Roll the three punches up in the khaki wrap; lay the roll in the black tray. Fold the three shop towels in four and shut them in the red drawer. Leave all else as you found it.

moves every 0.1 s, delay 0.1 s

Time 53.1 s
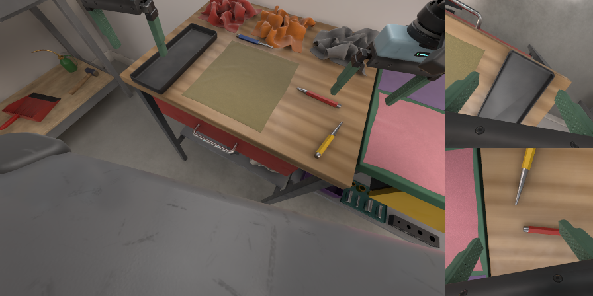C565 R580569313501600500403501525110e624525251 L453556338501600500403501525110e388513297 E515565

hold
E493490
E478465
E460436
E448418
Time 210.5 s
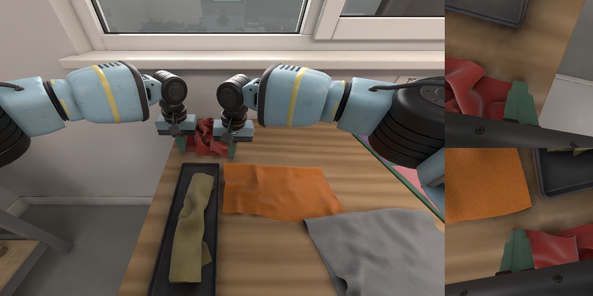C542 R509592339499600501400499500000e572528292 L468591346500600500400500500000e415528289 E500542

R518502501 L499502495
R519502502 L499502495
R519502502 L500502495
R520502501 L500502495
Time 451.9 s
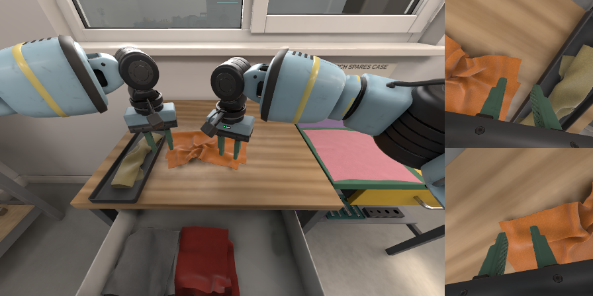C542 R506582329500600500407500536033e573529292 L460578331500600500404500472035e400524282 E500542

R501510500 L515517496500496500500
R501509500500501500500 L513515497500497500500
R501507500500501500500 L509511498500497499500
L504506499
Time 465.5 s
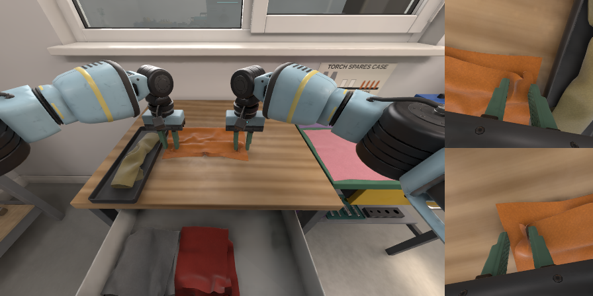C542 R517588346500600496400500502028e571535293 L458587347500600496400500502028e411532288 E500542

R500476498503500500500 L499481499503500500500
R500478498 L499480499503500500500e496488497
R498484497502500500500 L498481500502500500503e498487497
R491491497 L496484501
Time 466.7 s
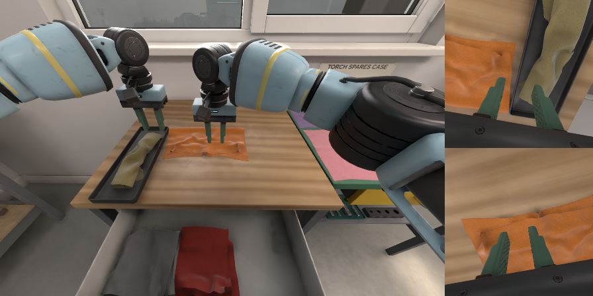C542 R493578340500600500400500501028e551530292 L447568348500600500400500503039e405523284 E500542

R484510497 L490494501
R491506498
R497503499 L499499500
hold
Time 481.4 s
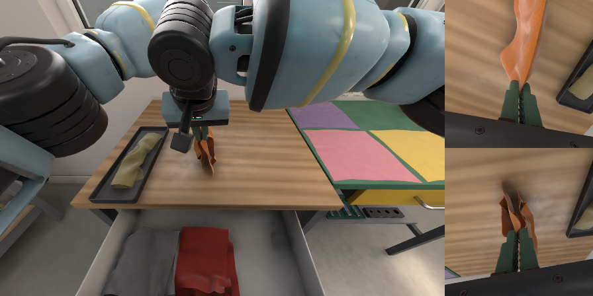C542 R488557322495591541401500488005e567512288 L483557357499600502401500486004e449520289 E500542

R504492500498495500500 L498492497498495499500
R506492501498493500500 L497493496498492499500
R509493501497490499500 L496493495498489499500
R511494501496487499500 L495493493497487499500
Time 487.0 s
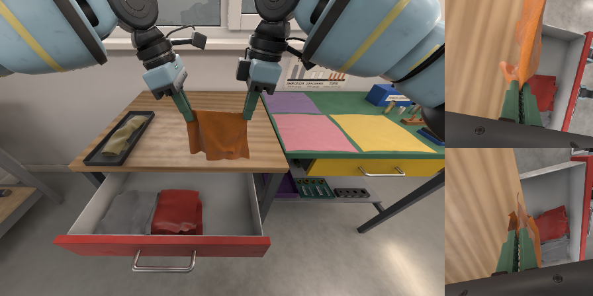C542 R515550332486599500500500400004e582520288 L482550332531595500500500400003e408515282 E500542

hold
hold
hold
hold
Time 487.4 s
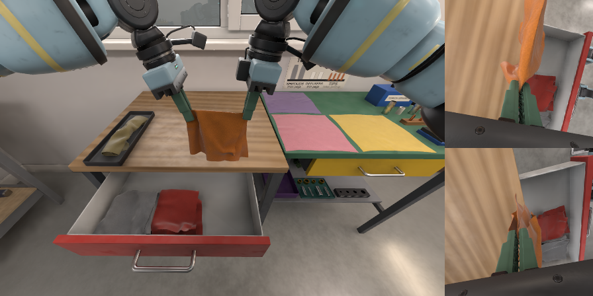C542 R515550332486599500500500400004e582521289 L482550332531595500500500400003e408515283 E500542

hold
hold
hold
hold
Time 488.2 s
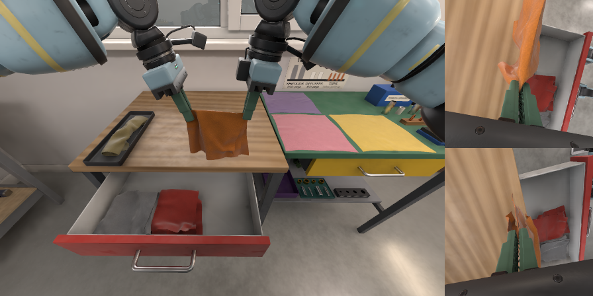C542 R515550332486599500500500400004e582521289 L482550332531595500500500400003e408515283 E500542

hold
hold
hold
hold
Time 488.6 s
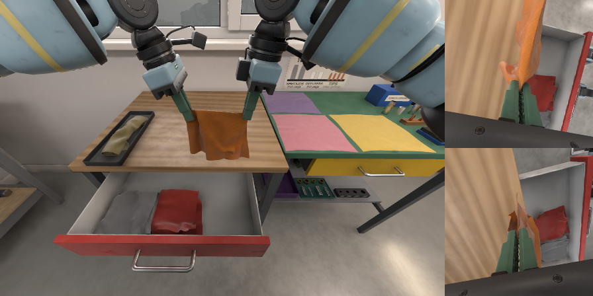C542 R515550332486599500500500400004e582521289 L482550332531595500500500400003e408515283 E500542

hold
hold
R500501494 L500501495500500501500
R500502488500500499500 L499501489500500502500
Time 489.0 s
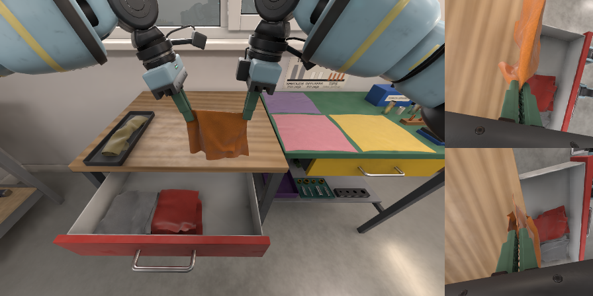C542 R515551330486599501500500400004e583521288 L482551330530595500499500400003e407515282 E500542

R500502484 L499501484500500503500
R499502483499500499500 L499502482500500503500
R499503482499500499500 L499503482500500503500
R499503482499500498500 L498503483500500503500
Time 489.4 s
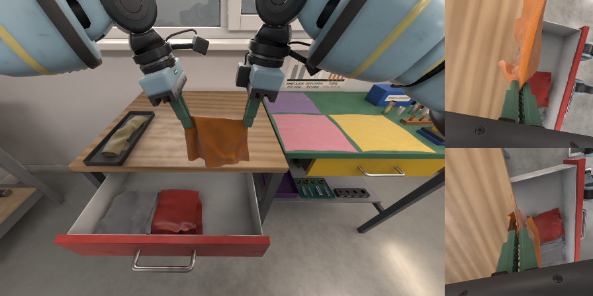C542 R515552322488599500499500400004e586521288 L481551323526597500499500400003e404514281 E500542

R500503485 L498503485500500503500
R500504489 L499504489499500503500
R500507493500500499500 L500506493499500503500
R500509496 L500509496500500502500
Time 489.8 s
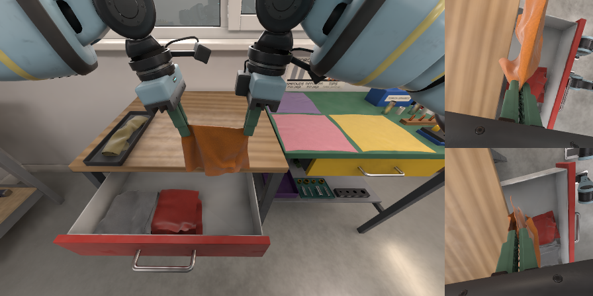C542 R515554318490599500499500400004e587522288 L481554318522598500499500400003e403514280 E500542

R500512497500499499500 L499513497501500502500
R500515498500499499500e503503500 L499515498501500502500e499501500
R501518498501500499500 L500517498501500502500
R501519498501500499500 L500519498501500502500
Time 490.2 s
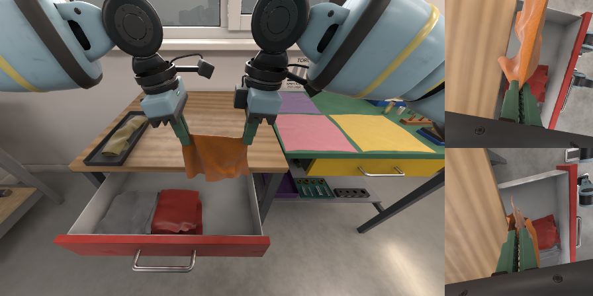C542 R515561317491600501500501400004e589524288 L481561317519598501499501400003e403515280 E500542

R501521499501500499500 L500521498501499502500
R500521499501500499500 L500521499
R500520499502500499500 L499520499501500501500
R501519500 L499519500501500502500
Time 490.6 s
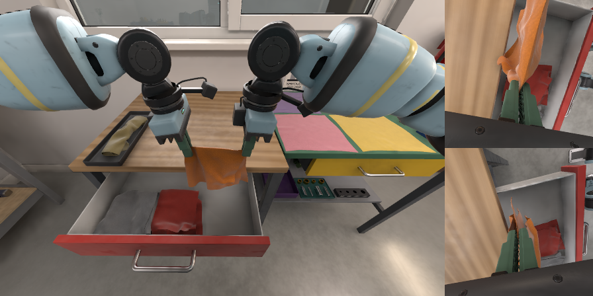C542 R515570317493600503500503400004e590529288 L481570317516599503500503400003e402518281 E500542

R501519502502500499500 L500519501502500502500
R502520504502500499500 L501519503503500501500
R502520506502500499500 L501520506e502504502
R502519508503500499500e501505500 L501519508502499501500e503505502
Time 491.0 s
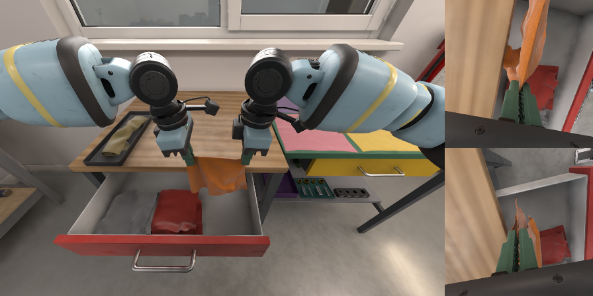C542 R516577318494600506499506400004e591533289 L481577318515599505500505400003e403521282 E500542

R503516507 L502515507503499501500e504504503
R502511506502500499500 L502512506
R501507503 L501507503501500500500
L500502501501500500500
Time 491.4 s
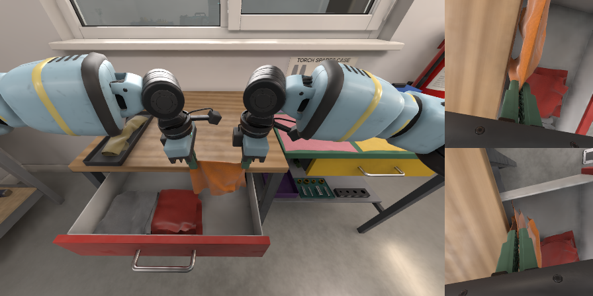C542 R516583321495600508499508400004e591534289 L482583321514599508501508400003e404523283 E500542

L499500500
hold
hold
hold
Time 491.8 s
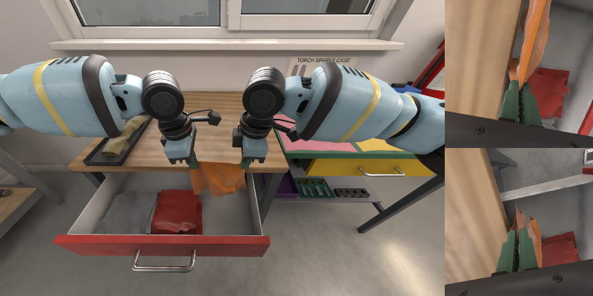C542 R516583321495600508499508400004e591534289 L482583321514599509501509400003e404523283 E500542

hold
hold
hold
hold
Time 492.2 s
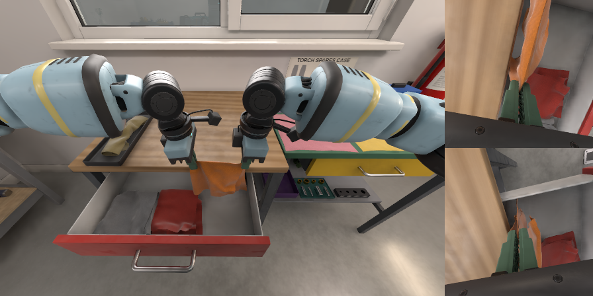C542 R516583321495600508499508400004e591534289 L482583321514599509501509400003e404523283 E500542

hold
hold
hold
R500502503503500500500 L500501503503500500500
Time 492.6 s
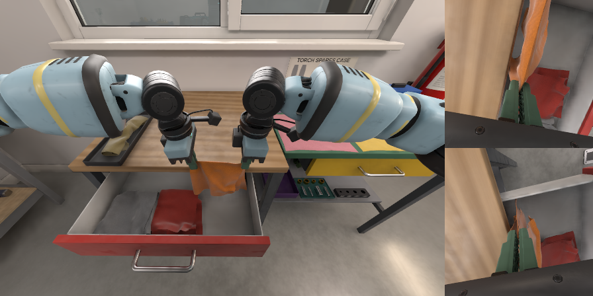C542 R516583321495599509499509400004e591534289 L482583321514599509500509400003e404523283 E500542

R500504506506501500500 L500502505505499500500
R501506506506501500500 L500503506506499500500
R501506504505500500500 L500503505505499500500
R500507501 L500504501
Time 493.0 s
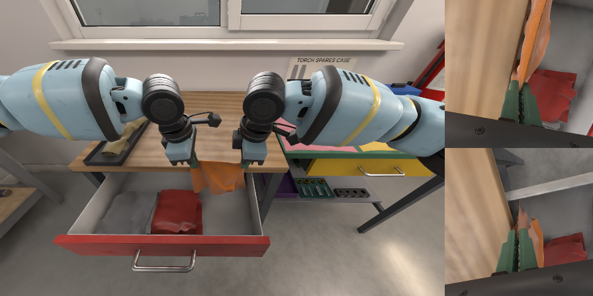C542 R516585323495598516499516401004e592535288 L482584323514598516502516401003e403523283 E500542

R500508497500500500500 L500506497500500500500
R500508494497500499500 L499507494498500500500
R500508492496500499500 L499508492497500500500
R500508490496499500500 L500508490496501500500
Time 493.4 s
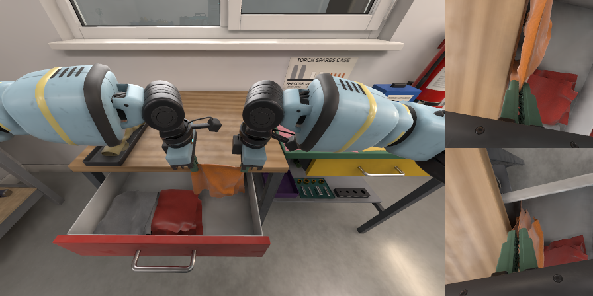C542 R516588321495599514498514401004e592537288 L482587321514598514502514401003e403524283 E500542

R500509489496499500500 L500507489496501500500
R500509489496500500500 L500507489495500500500
R500510488495500500500 L499508488495500500500
R501510487495500500500 L499507487495501500500
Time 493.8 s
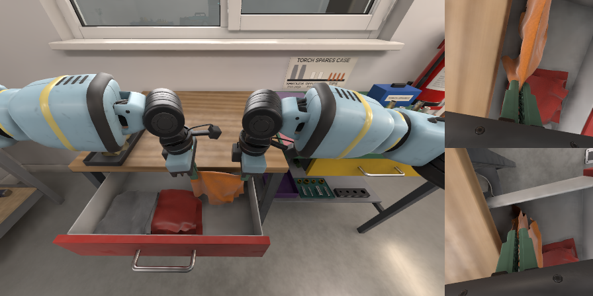C542 R516592316495600507499507400004e593540288 L482590316514599507501507400003e402527283 E500542

R501510487495500500500 L500506487495501500500
R500509489495500500500 L500506489495500500500
R500507492496499500500 L500505491496500500500
R500504495
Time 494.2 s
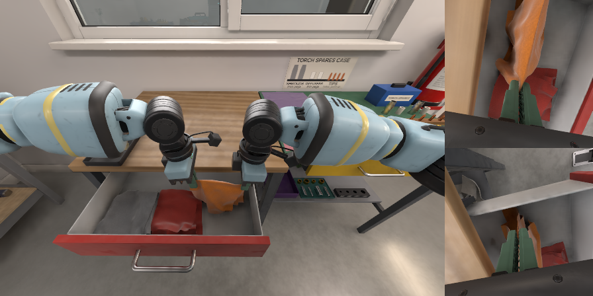C542 R516596311494600501500501400004e593543288 L482593311514599500500500400003e402528284 E500542

hold
L500500500
hold
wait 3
Le497508500
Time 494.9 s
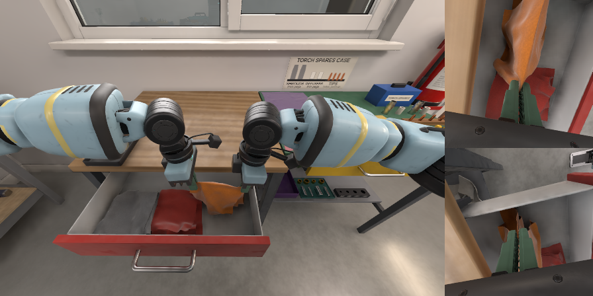C542 R516596310494600500500500400004e593543288 L482593311514599500500500400003e402529284 E500542

Le496519501
Le498525502
Le498524501
Le500524501
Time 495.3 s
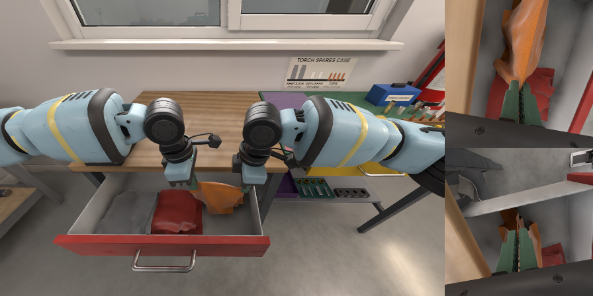C542 R516596310494600500500500400004e593543288 L482593311514599500499500400003e401538284 E500542

Le499525500
R501498501501500499500 L499499500501500500500e500520500
R501493502504500499500 L500494501505499500500e498506499
R500488502508501500500 L500489502508499500500
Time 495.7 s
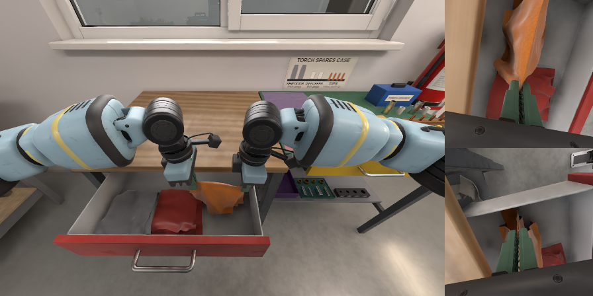C542 R516595311495600503500503400004e593542288 L482592311514599503500503400003e401545284 E500542

R500485503511501500500e504486498 L500486504510499500500
R500486504511500500500 L499487504511498500500
R501489504511500499500 L500490504512498500500e499508499
R501492505513501499500 L501493505513499500500e505534500
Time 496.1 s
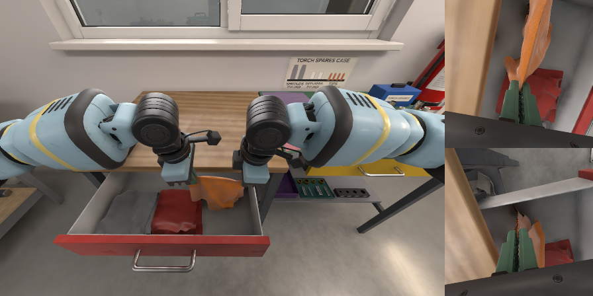C542 R516589312495598519499519402004e595537287 L482587313514597520502520402003e399544284 E500542

R500496507514501500500 L500497506513498501500e507546499
R500498508514501500500 L499499508514497500500e507540497
R501499509515501499500 L500499509516498500500e505530496
R501500510517501499500 L500499510517498501500e504522496
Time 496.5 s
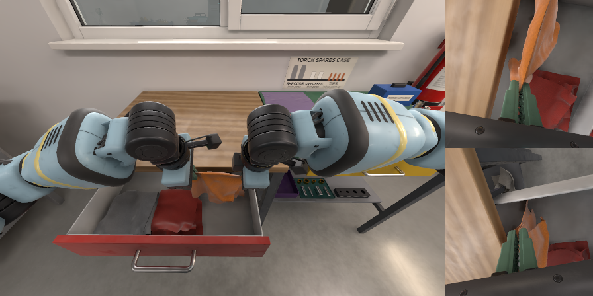C542 R516588316496591540497540408004e596535287 L482585316513591540505540408003e402561282 E500542

R500500510517500500500 L500499511517497500500e503519495
R500500510516500500500 L500500510516498500500e501517495
R501499510515501500500 L500499509515498500500e500514495
R500499508513501499500 L500499508513498500500e500511496
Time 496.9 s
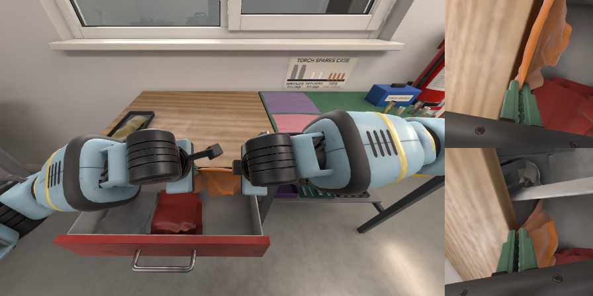C542 R516588320496579561496561421004e595536287 L482585320511578561508560421003e403569280 E500542

R500500506510501499500 L500500507510499500500e500509497
R500501505507500500500 L500500504507499500500e500507498
R501500502503500500500 L500500502
L500500501501500500500
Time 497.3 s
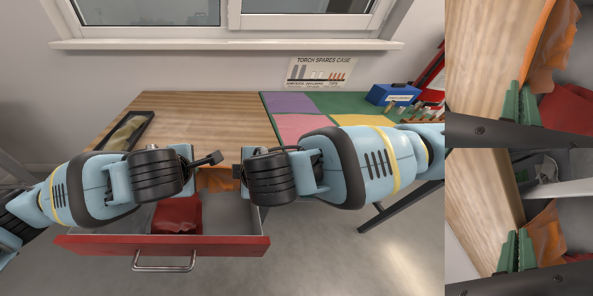C542 R516587322496572569496569428004e595537287 L482585322510571569509569428003e403571279 E500542

R500500500
hold
hold
hold
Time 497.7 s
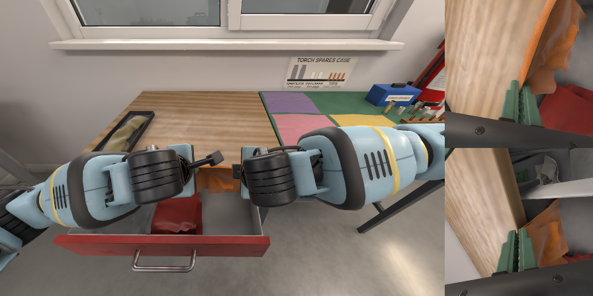C542 R516587322497572569496569428004e595537287 L482585322511571569509569428003e403571279 E500542

hold
hold
hold
hold
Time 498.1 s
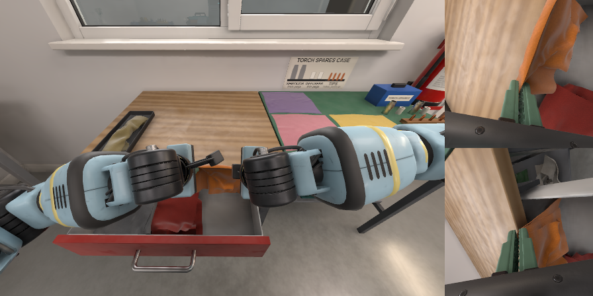C542 R516587322497572569496569428004e595537287 L482585322511571569509569428003e403571279 E500542

hold
R500503498501500500500 L500502497501500500500
R500506495502500500500 L500505495e501508496
R500508493502500500500 L500507493502500500500e501514494
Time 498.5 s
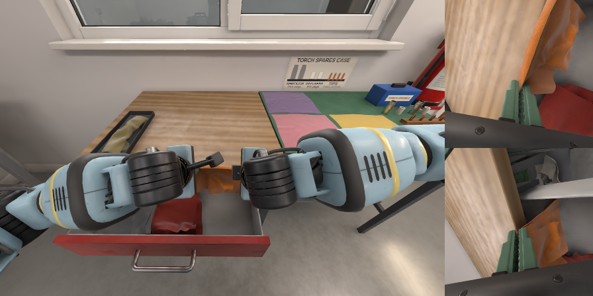C542 R516589321496571570496570429004e594538288 L482586321511571570509569428003e403573279 E500542

R500508492502500500500 L500508492e501513494
R500509492 L500508491502499500500e501512495
R501509492 L500508491e501511495
R501510490 L500509489500500500500e501511495
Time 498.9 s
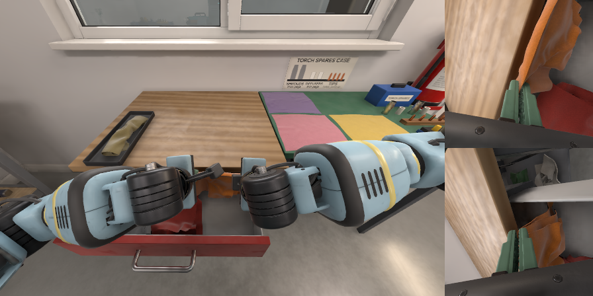C542 R516593318496570571496571430004e594540288 L482590318510569572510571430003e403578276 E500542

R500509489499500499500 L500508489499500500500e501510495
R500509488497500499500 L500508488497500500500e501509495
R500509488496500500500 L500507488496501500500e501507496
R500508489496500500500 L500507489496501500500e501506497
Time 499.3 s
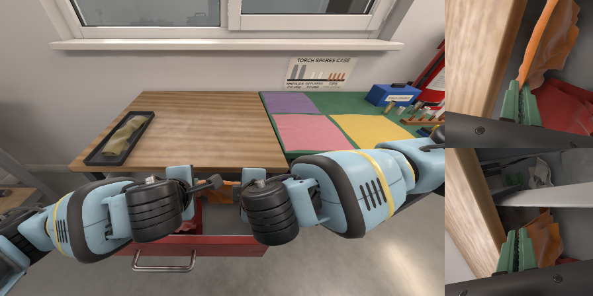C542 R516596312496572569496569427004e593543288 L482593313511572569509568427003e404582274 E500542

R501505492 L500505492497500500500e501505498
R500502496499500500500 L499502496e501503498
L499501498
hold
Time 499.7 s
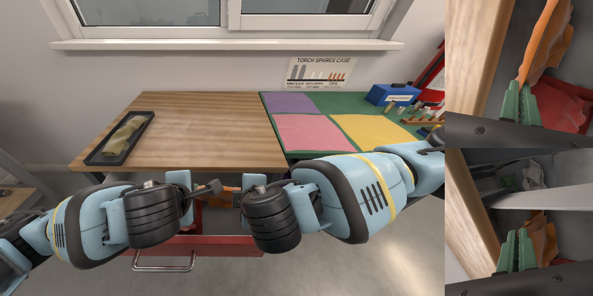C542 R516598310496574567496567426004e593543288 L481594310511573567509566426003e404584273 E500542

hold
L500501500
R500501499499501500500 L500501499
R500502496497500500500 L500503496497501500500
R500503493494500500500 L500504492494501500500
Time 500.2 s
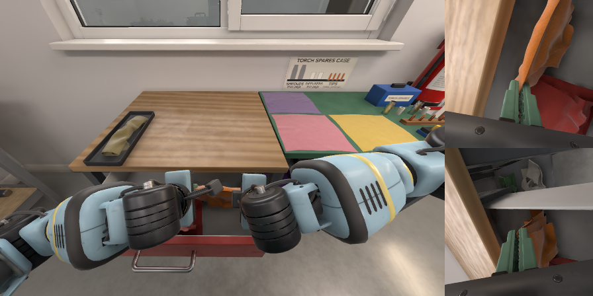C542 R516598309496575566496565424004e593544288 L481595310511574566509565425003e404584274 E500542

R500503490492500500500 L500506489491501500500
R501505489491500499500 L502507486489502500500
R502506489490500499500 L503508485488502500500
R500500504501500500500 L500501501500500500500
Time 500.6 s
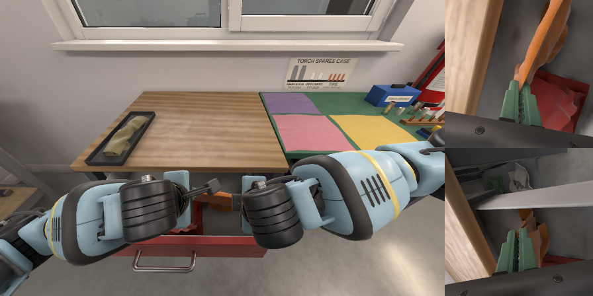C542 R516600305496583556497555417004e594544289 L481596308511579560508560420003e404584274 E500542

hold
hold
L501502500499500500500
hold
L500501501500500500500
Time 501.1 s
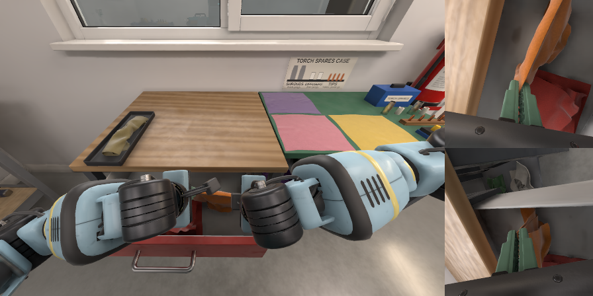C542 R515599307495580559497559419004e593544289 L480595308511579561508560420003e404584274 E500542

hold
L500501501500503502500
L501501500500507505500
L500500501501509508500
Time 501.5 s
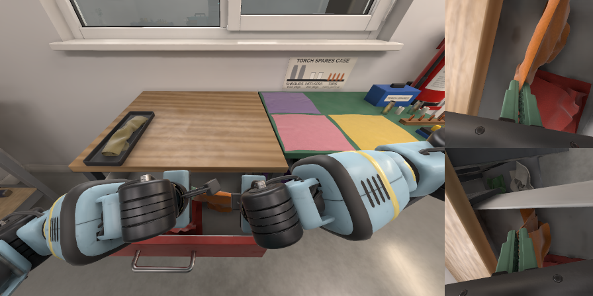C542 R515599306495581559497559419004e593544288 L481595308511579560502561420003e404583273 E500542

L500498501502511509500
L500499500502511509500
L500499500501511508500e495489504
L500500500501509507500
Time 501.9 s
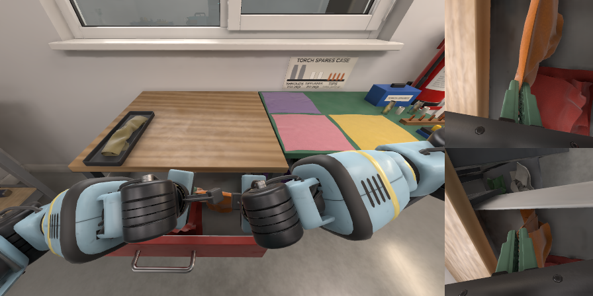C542 R516599306496580559497559419004e593544288 L481595308511579561482562423003e403580275 E500542

L499499500501507505500
L499500500500504503500
hold
hold
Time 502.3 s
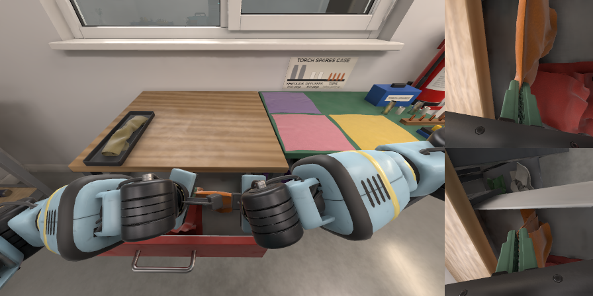C542 R516599306495580559497559419004e593544288 L481595308511579560473561425003e402578276 E500542

hold
Le498493502
L500499500e494481506
Le492472509
Le492469509
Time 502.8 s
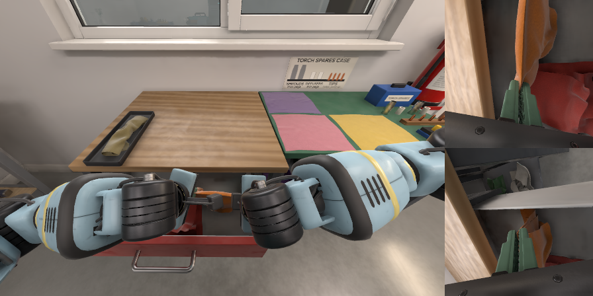C542 R516599306496580559497559419004e593544288 L481595308511579561474561425003e400571278 E500542

Le493467508
Le494467507
L500500500500500500500e496469506
Le497472505
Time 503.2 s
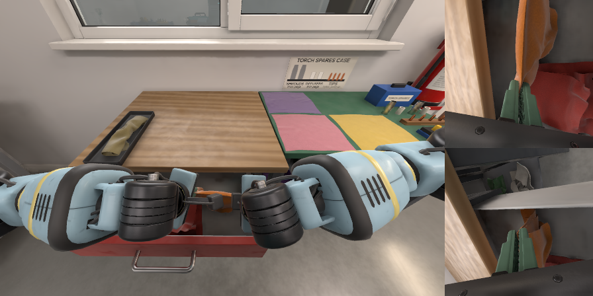C542 R516599306496580559497559419004e593544288 L481595308511579561473561425003e398558281 E500542

L499500500e498479503
hold
hold
hold
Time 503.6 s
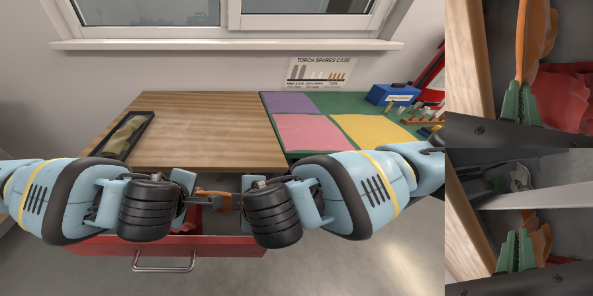C542 R516599306495580559497559419004e593544288 L481595308511579561473561425003e398552282 E500542

hold
R502502497498500500500 L500502496497501500500
R502504494495500500500 L501504492493503501500e499507498
R502505492493501499500 L501506489491504501500e499513497
R502506491491501499500 L501508488490503501500
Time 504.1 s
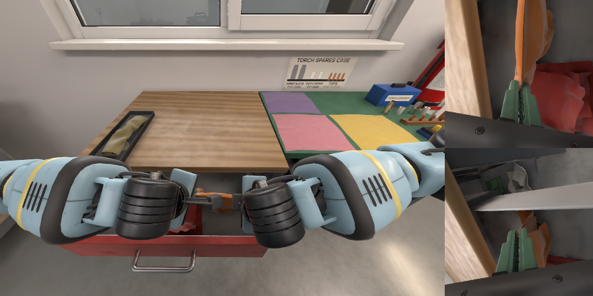C542 R516600305495583556496555417004e594545288 L481596306512583555471556422003e397555281 E500542

R501507490490500499500 L500508489489502500500
R501508491489499499500 L501508490488501500500
R501509491488499499500 L500509490487501499500
R501510491487500499500 L500510490487501499500
